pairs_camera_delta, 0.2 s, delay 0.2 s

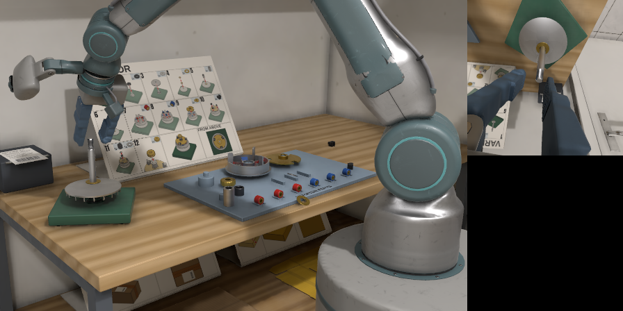R -308 -38 1174, -34 71 61, -86 4 -52, 36. Base. Camera 460, 1 -96 -28

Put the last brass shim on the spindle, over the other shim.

position x=+67 y=-63 z=-14 rotation rx=-3.7 ry=-1.2 rz=-2.5
